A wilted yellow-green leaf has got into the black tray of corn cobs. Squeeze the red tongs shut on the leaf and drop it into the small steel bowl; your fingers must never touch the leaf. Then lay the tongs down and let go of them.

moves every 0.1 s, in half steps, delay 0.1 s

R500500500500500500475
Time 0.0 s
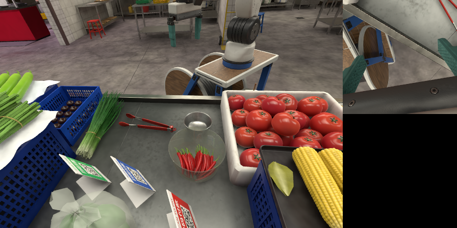C540 R511552415500600500420500441110

R497506497498508498500
R492516492495520497500
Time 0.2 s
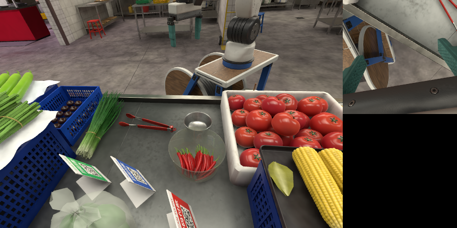C540 R511552415500600499418500443110

R487526487493532495500
R482534482493542495500
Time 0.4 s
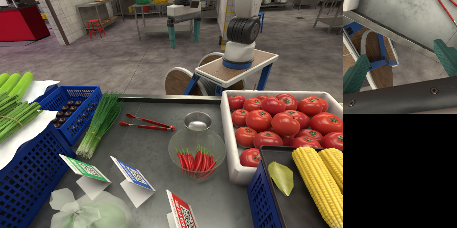C540 R510555413502600497412500453085

R476542477491550498500
R474546475489556498500
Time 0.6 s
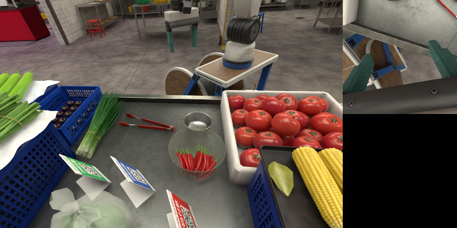C540 R507559411502600493405500470085

R474546475490558500500
R474546475490558502500
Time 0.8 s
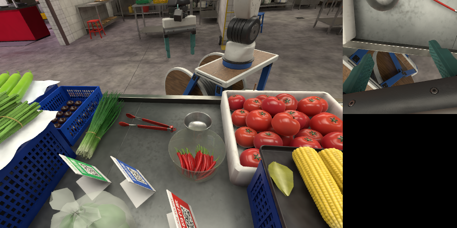C540 R504565408500599489400500492085

R472546475489558505500
R470546476489558505500
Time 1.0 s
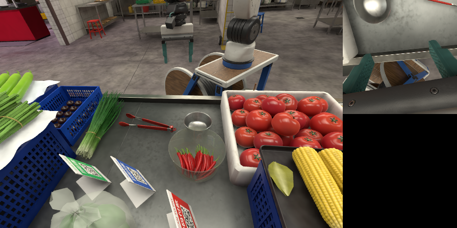C540 R501570405496599486401498515085

R470546476489558506500
R470548476490558510500
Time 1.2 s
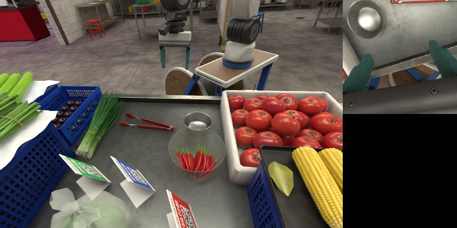C540 R497575402491598483407497536085

R470548476488558511500
R468548476488558511500
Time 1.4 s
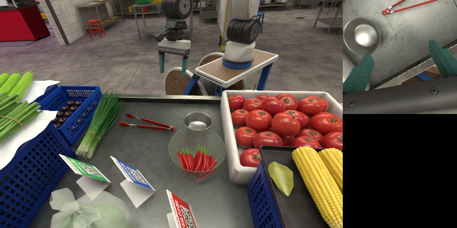C540 R494581400483597482417496556085

R467548479488558511500
R468550476486556509500
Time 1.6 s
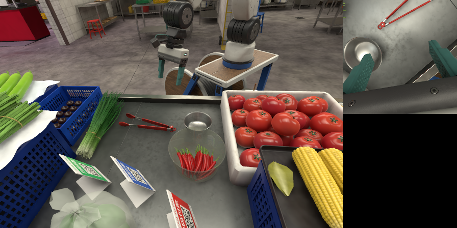C540 R490586397475595483432495573085

R468552474485556507500
R468552476489556505500
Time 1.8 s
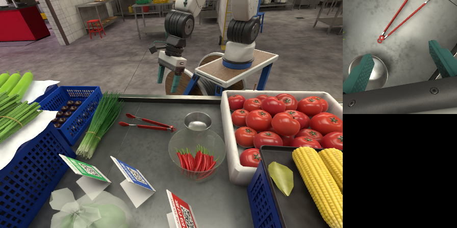C540 R487592394469594484449498586085

R468554476493556504500
R466556477495558503500
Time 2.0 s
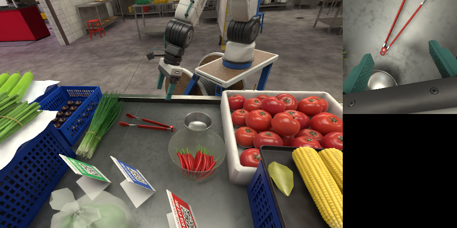C540 R483598392465593488468500595085

R466560477497560505500
R464560477502560508500
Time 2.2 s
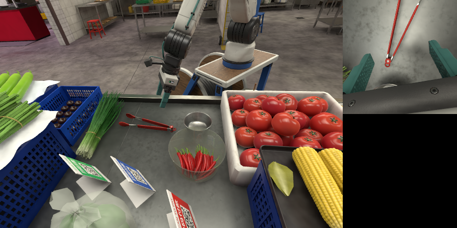C540 R479604389461592496490501600085

R467558479505556511500
R468552483503548514500
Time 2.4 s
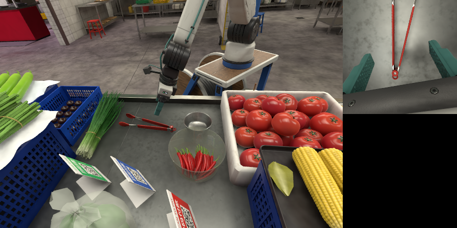C540 R476611387458591506512499599085

R474542483501536516500
R479534486501528514500
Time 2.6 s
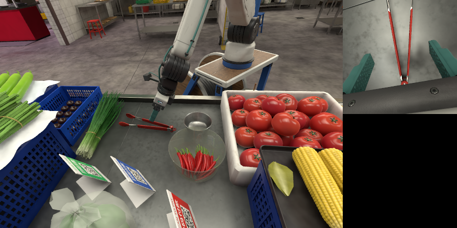C540 R472616385454588513526499597085

R486522491500518510500
hold
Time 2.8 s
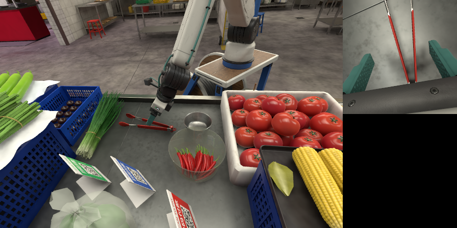C540 R471619384452586517533500594085

R500500500
R500500500
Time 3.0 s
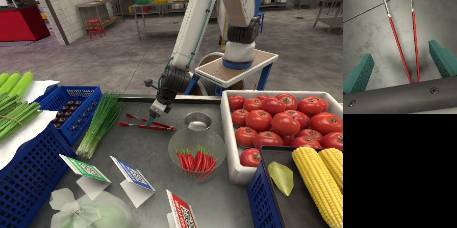C540 R471619384452586517534500594085

hold
R497510505
R490526512
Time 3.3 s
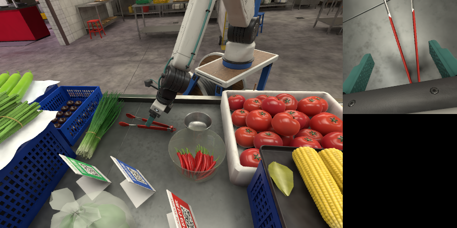C540 R470619384452586517533500594085

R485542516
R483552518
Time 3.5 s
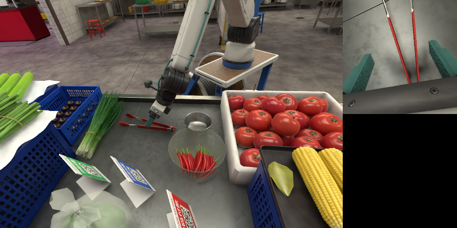C540 R469623385452586517534500594085

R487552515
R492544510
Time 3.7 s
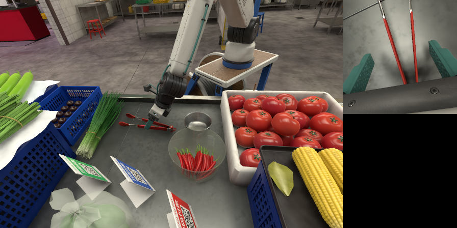C540 R467629387452586517533500594085

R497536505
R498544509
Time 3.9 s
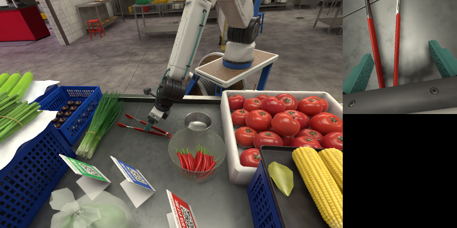C540 R467630387450586515533503594086

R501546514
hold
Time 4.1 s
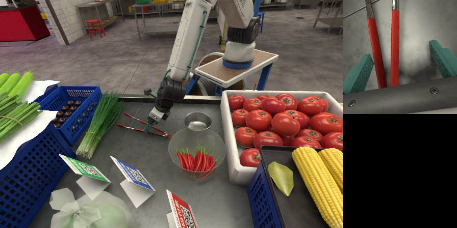C540 R466632385449585512532506594088

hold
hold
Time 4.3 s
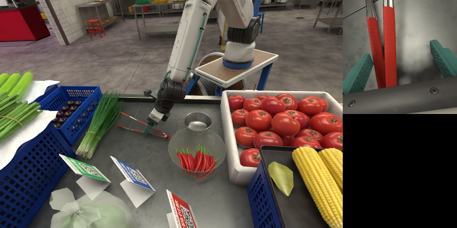C540 R466632384449585510532508594088

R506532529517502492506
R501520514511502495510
